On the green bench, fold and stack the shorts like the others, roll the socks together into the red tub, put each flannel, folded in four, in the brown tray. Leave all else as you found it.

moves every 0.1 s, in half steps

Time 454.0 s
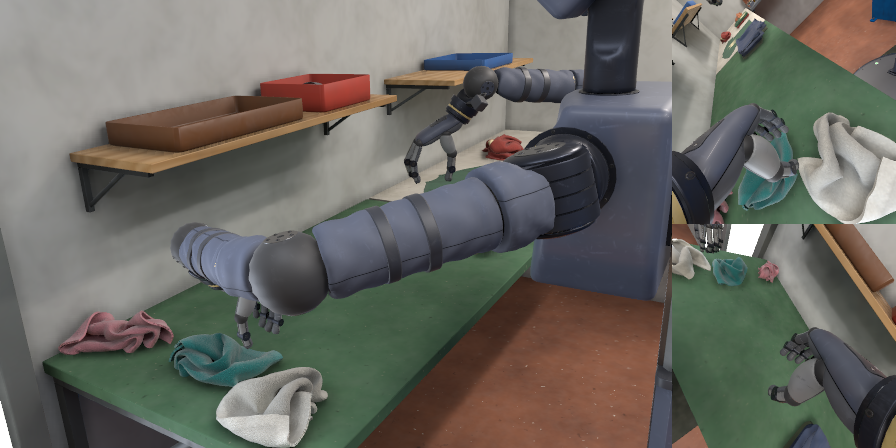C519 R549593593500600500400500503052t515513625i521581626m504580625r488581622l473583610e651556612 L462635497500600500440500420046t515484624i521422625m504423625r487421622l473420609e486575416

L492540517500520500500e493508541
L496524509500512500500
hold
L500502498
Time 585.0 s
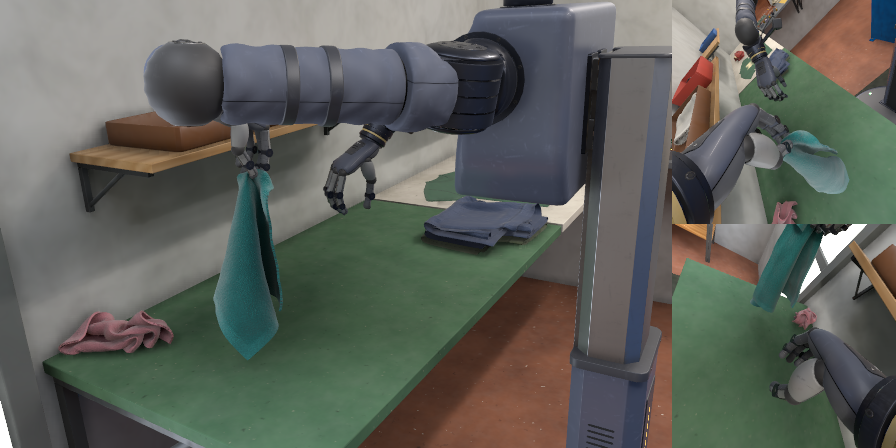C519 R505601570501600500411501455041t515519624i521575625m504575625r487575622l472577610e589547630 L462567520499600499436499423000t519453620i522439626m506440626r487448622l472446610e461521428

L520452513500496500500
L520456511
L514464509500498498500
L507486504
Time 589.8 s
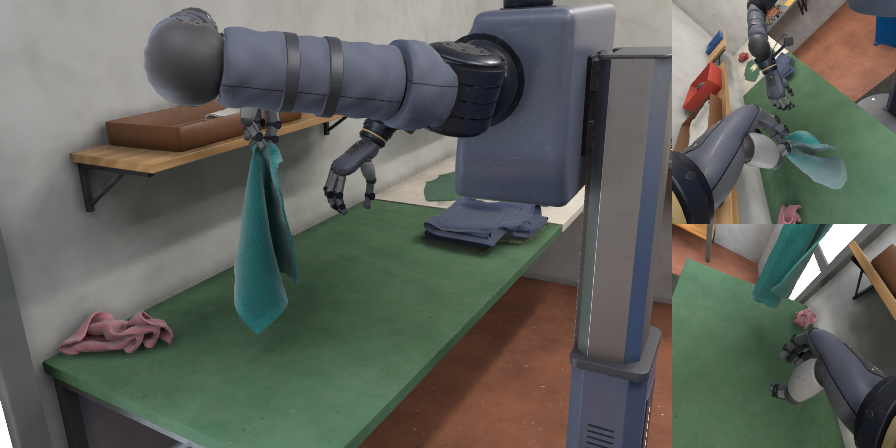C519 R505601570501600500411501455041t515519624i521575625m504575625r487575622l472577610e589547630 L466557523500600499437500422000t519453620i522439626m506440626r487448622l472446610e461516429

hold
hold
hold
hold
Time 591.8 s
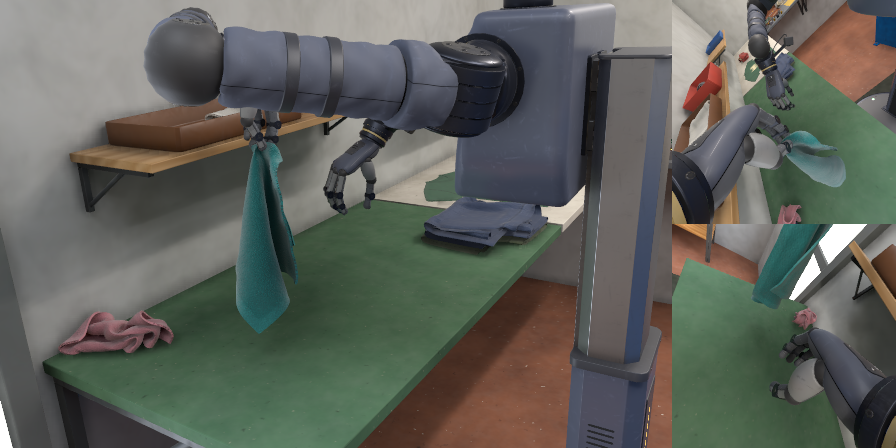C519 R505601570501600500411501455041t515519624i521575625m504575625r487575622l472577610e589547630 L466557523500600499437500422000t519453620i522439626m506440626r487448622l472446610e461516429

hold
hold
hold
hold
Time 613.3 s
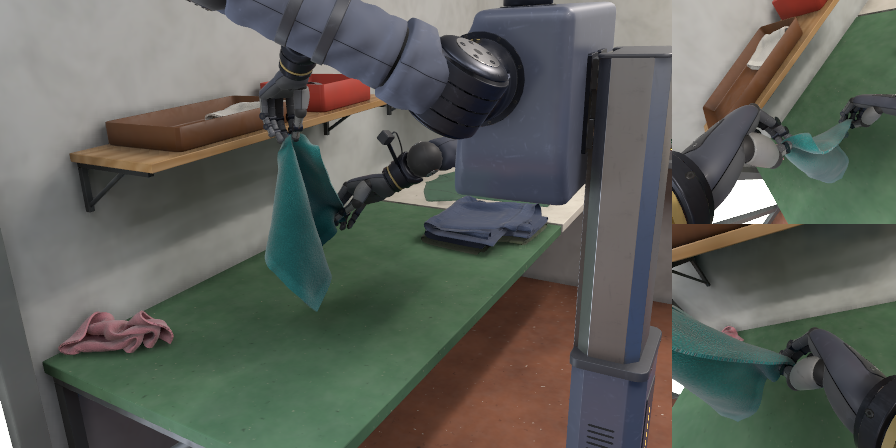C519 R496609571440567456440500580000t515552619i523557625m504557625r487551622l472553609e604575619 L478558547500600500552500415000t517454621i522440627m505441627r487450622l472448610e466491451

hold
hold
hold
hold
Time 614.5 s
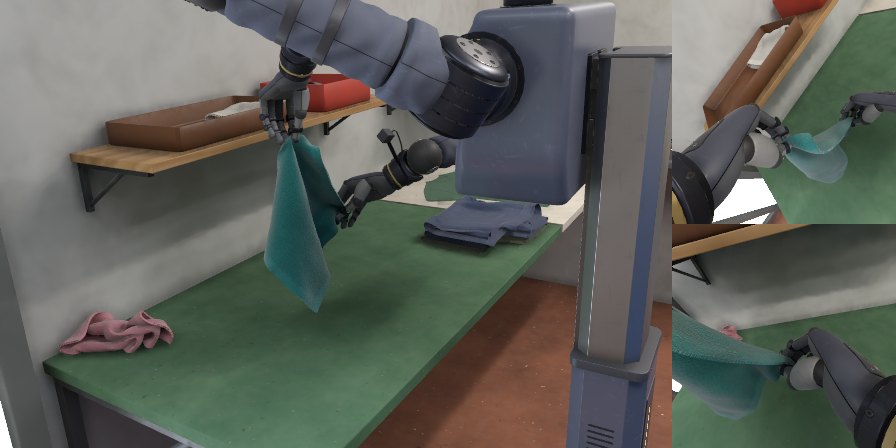C519 R497607572443569456439499579000t515552619i523557625m504557625r487551622l472553609e604573620 L478559546500600500553500415000t517454621i522440627m505441627r487450622l472448610e466491451

R517478516511488486500 L500518480500494498500
R519476517513486487500 L501520478500492498500
R519474517514486485500 L499522477500492500500
R517472516516484483500 L499524477500492500500e503498488
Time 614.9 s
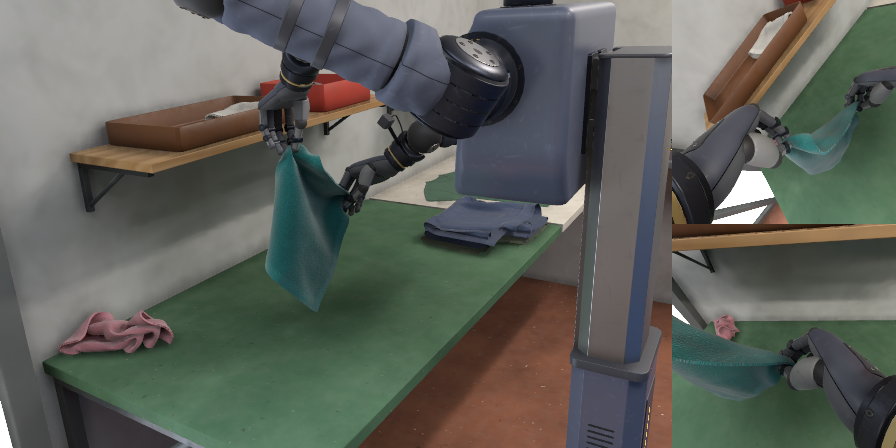C519 R501602575455579458431499573000t515552619i523557625m504557625r487551622l472553609e605564625 L478563541500600500558500418000t517454621i522440627m505441627r487450622l472448610e465493448

R517472514517482481500 L499526477500492500500
R516470512517482481500 L499528477500492500500
R513468507518484482500e482454518 L499532477498492500500
R511468505522484482500 L497534477498492500500
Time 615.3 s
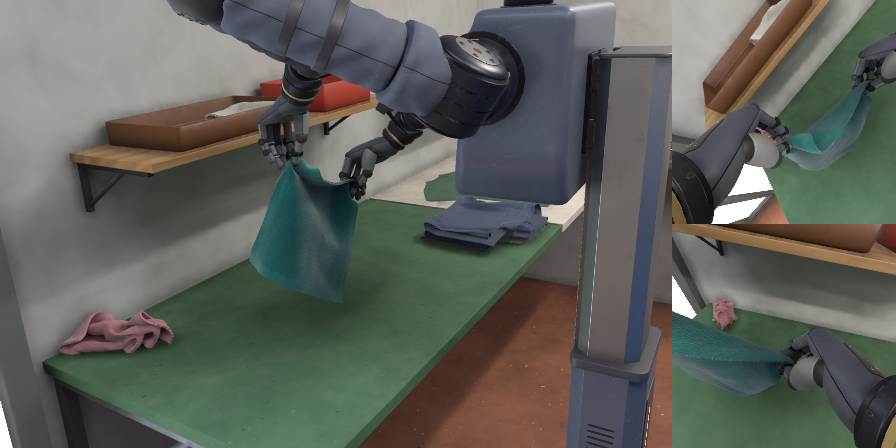C519 R505595578471589465423499563000t515552619i523558625m505557625r487551622l472553609e603555628 L478569537501600500562500422000t517454621i522440627m505441627r487450622l472448610e464495446

R512468503522484482500 L499536479500492500500
R510472500522484482500 L500536480500492500500
R509472498522486484500 L500536482500492500500
R509474498521486486500 L500534484500492502500
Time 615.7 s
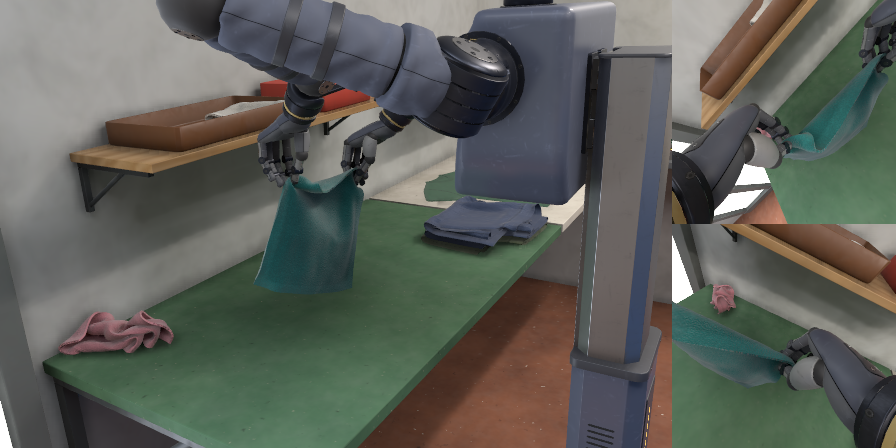C519 R507589578485596478416499555000t515552619i523558625m505557625r487551622l472553609e597550630 L478576532501600500567500426000t517454621i522440627m505441627r487450622l472448610e463499445

R507476497519488488500 L499532485500494500500
R505480497517490487500 L499530487500494500500
R503482497517490489500 L500530490e498506502
R503484497514490491500 L502528492500496500500
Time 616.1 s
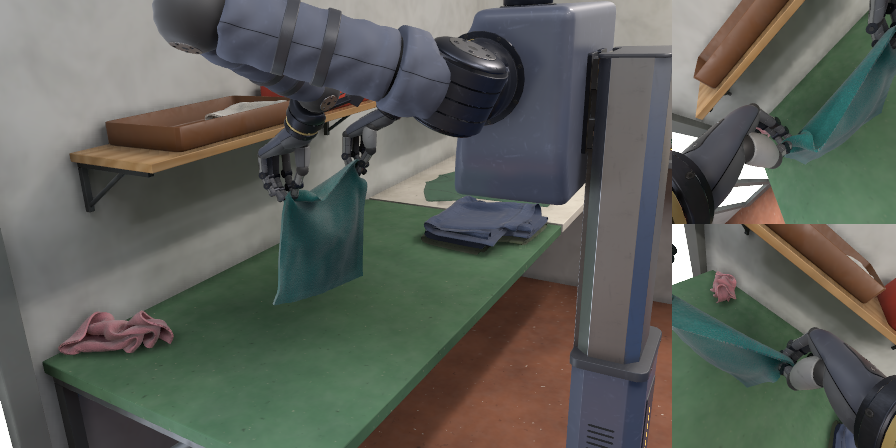C519 R509585578494599490412499548000t515552619i523558625m505557626r487551622l472553609e590547630 L477582530500600500569500428000t517454621i522440627m505441627r487450622l472448610e461503445

R503490497510494494500 L501518496
R502498498
hold
hold
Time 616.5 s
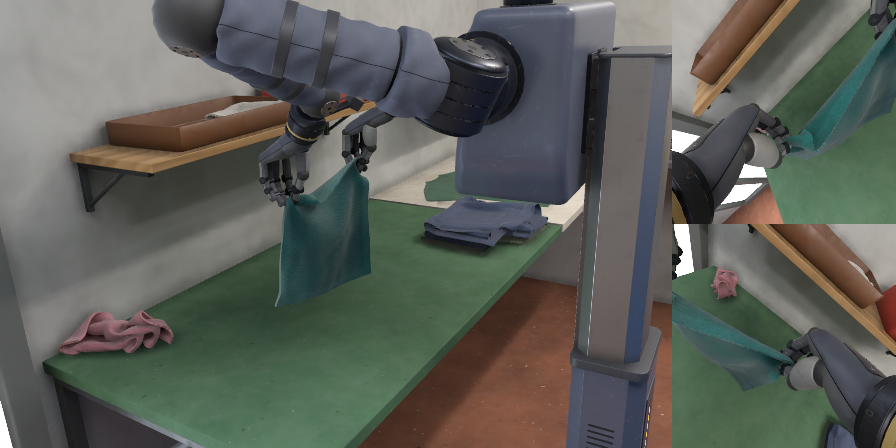C519 R509584578496600493411500546000t515552619i523558625m505557626r487551622l472553609e588546630 L478584530501600500570500429000t517454621i522440627m505441627r487450622l472448610e461504445

hold
hold
hold
hold
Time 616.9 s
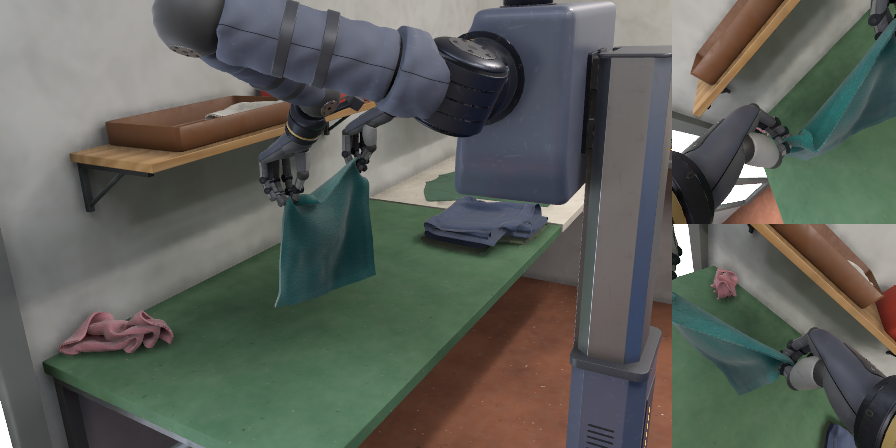C519 R509584578496600493411500546000t515552619i523558625m505557626r487551622l472553609e588546630 L477584530501600500570500429000t517454621i522440627m505441627r487450622l472448610e461504445

L500502498
hold
hold
hold
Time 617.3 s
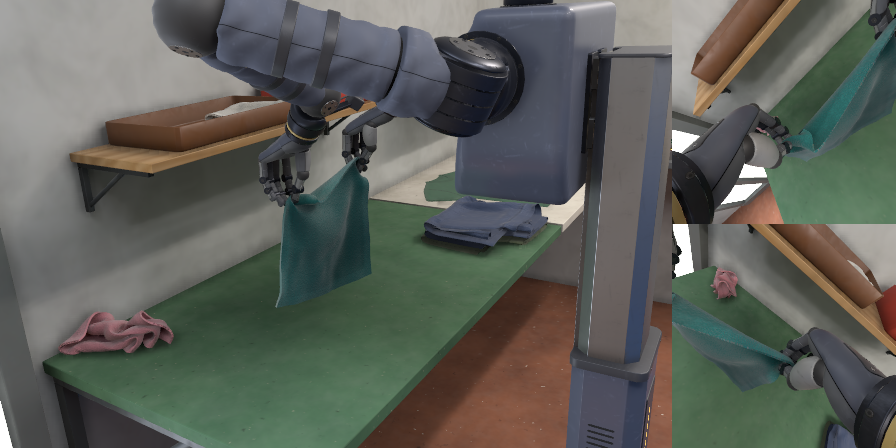C519 R509584578496600493411500546000t515552619i523558625m505557626r487551622l472553609e588546630 L477584529501600500570500429000t517454621i522440627m505441627r487450622l472448610e461504445

hold
hold
hold
hold
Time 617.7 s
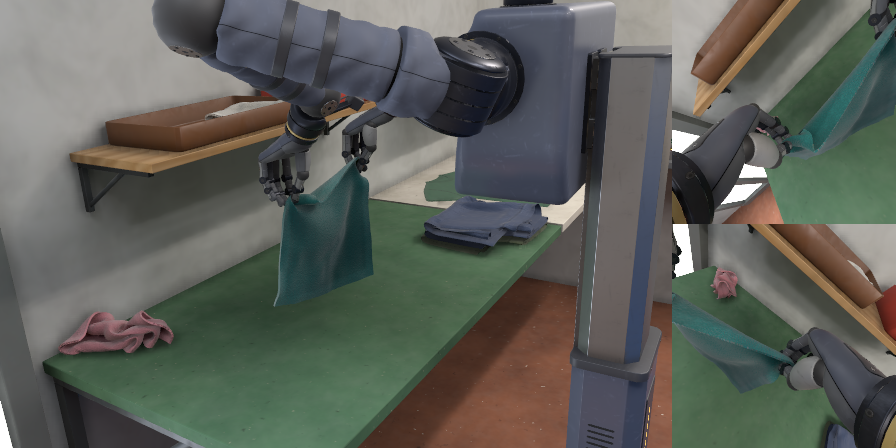C519 R509584578496600493411500546000t515552619i523558625m505557626r487551622l472553609e588546630 L477584530501600500570500429000t517454621i522440627m505441627r487450622l472448610e461504445

hold
hold
hold
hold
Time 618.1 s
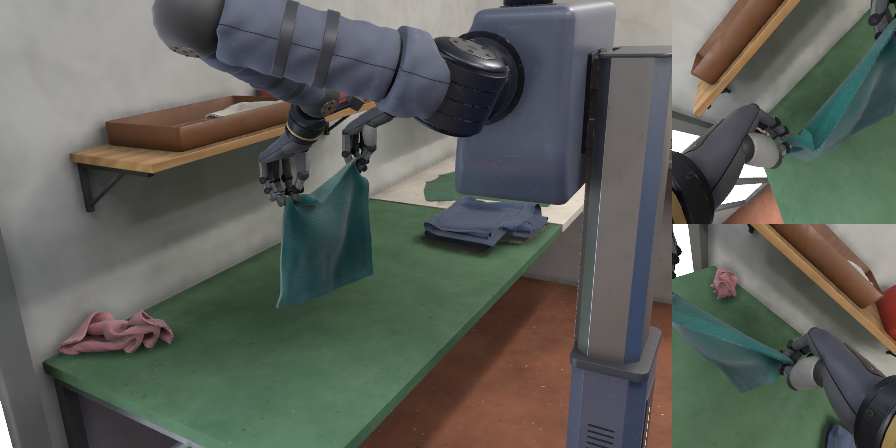C519 R509584578496600493411500546000t515552619i523558625m505557626r487551622l472553609e588546630 L477584530501600500570500429000t517454621i522440627m505441627r487450622l472448610e461504445

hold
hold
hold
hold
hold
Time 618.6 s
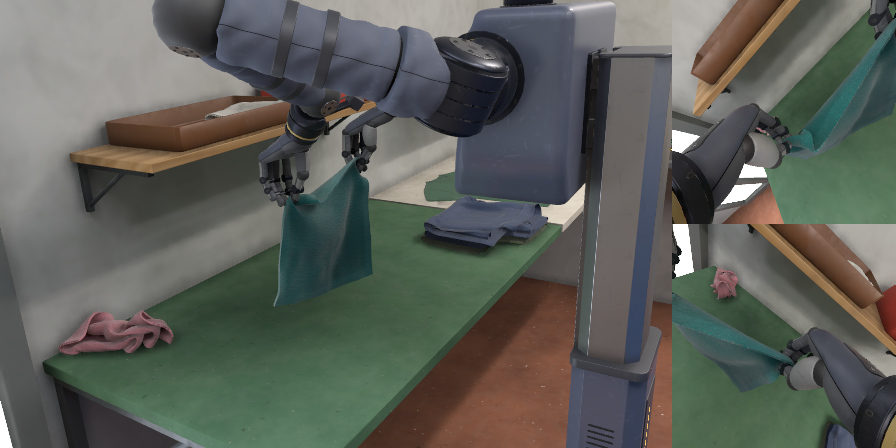C519 R509584578496600493411500546000t515552619i523558625m505557626r487551622l472553609e588546630 L477584530501600500570500429000t517454621i522440627m505441627r487450622l472448610e461504445

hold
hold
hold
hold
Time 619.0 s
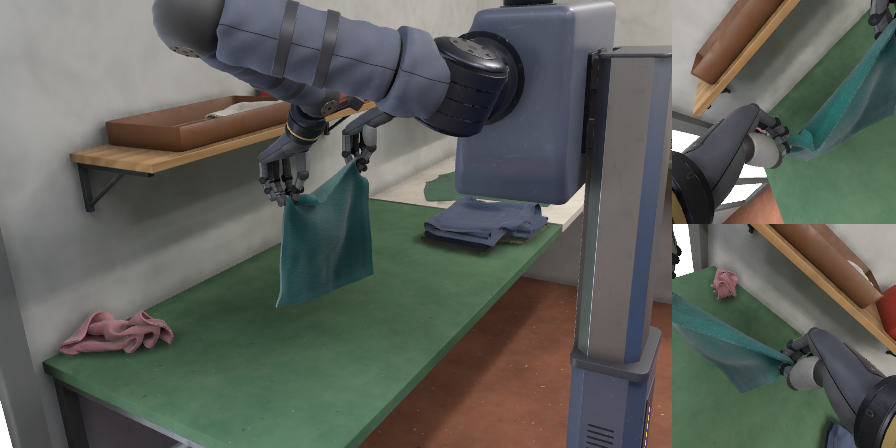C519 R509584578496600493411500546000t515552619i523558625m505557626r487551622l472553609e588546630 L478584530501600500570500429000t517454621i522440627m505441627r487450622l472448610e461504445

R504508501502500498500 L506520499500498500500
R506514499505498497500 L513536499
R506518499505498497500 L514544501500496502500
R506520501505498497500 L510542502
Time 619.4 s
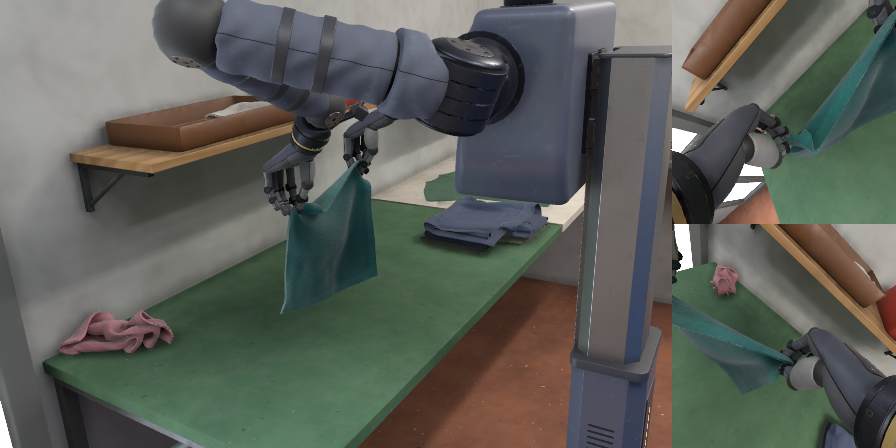C519 R510586578497600495411500545000t515552619i523558625m505557626r487551622l472553609e587547630 L479589530500600500571500430000t517454621i522440627m505441627r487450622l472448610e459508449

R506522501505498495500 L508542502500496500500e495514521
R504522501507500495500 L504538501500496500500
R498522502 L502536502
R493524505502500498500 L495534503
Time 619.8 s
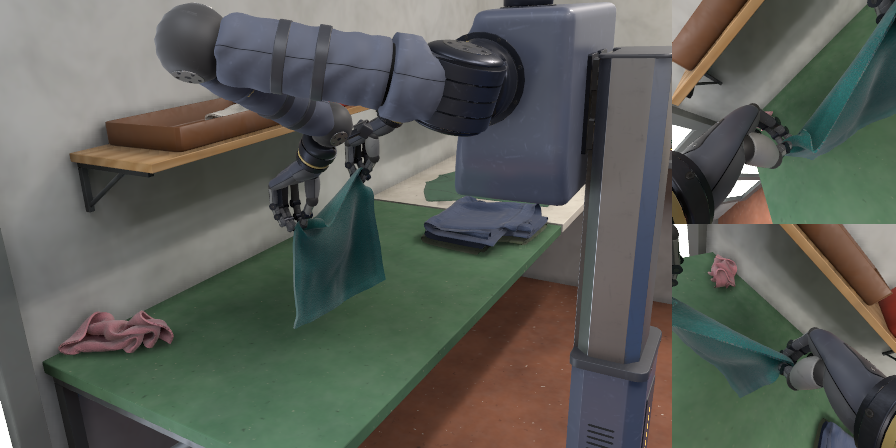C519 R511590579500600499411500545000t515552619i523558625m505557626r487551622l472553609e586549629 L480597530500600500573500431000t517454621i522440627m505441627r487450622l472448610e458513453

R485528511 L488532508
R476530517e496498499 L479530514
R466532523 L471530520
R459532528 L464528523
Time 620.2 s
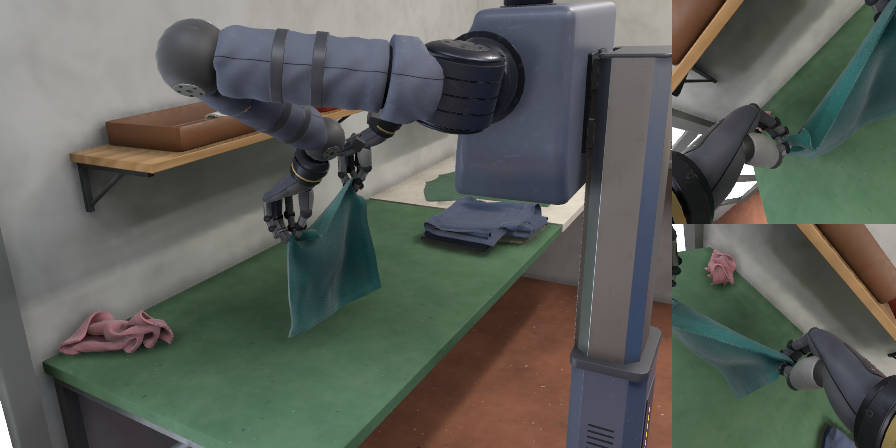C519 R506596582500600499411501545000t515552619i523558625m505557626r487551622l472553609e585550629 L476603533500600500573500431000t517454621i522440627m505441627r487450622l472448610e457517455

R457534529 L464530523
R457534527 L464530523
R459536526 L466532523
R461536526 L467532521e499528506
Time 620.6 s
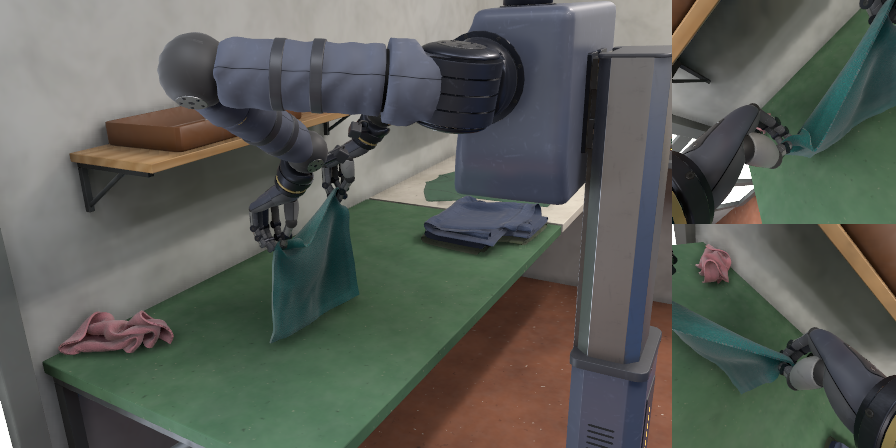C519 R497603588501600499411501545000t515552619i523558625m505557626r487551622l472553609e582553628 L469609538500600500573500431000t517454621i522440627m505441627r487450622l472448610e457521458

R461536528 L467534521e499530506
R461538526 L465536521
R461540526 L466536523
R461542526 L467536521
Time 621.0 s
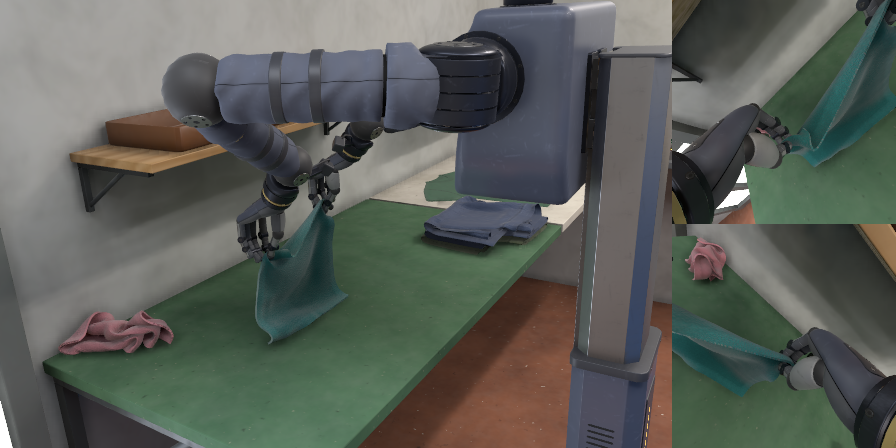C519 R488611594501600499411501545000t515552619i523558625m505557626r487551622l472553609e579556626 L461616543500600500573500431000t517454621i522440627m505441627r487450622l472448610e456528460

R461540526e477504493 L469536522
R464542525 L469538522
R464542525 L469540520
R466544523 L469540520
